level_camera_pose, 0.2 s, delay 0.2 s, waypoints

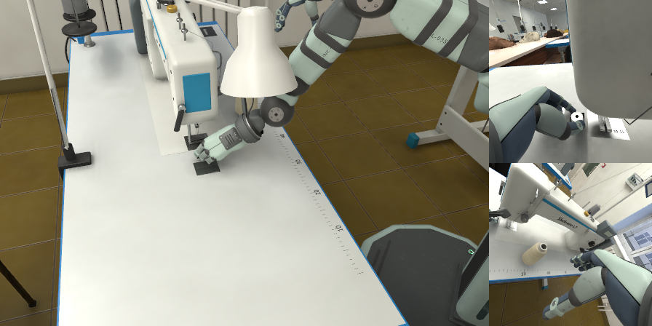R 130 377 898, 0 100 0, -87 0 49, 81, tips 13 -10 103, 18 89 104, 3 90 105, -11 90 102. L -82 581 712, -47 75 46, 69 0 72, 8, tips 14 -25 104, 13 -54 105, 6 -37 56, -9 -35 49. Camera 592, 1 65 76, 100 -2 0
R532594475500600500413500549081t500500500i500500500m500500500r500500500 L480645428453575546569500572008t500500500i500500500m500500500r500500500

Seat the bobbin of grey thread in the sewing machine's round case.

R533594475500600500413500549081 L480645428452575546569500573000t500497499i501505499
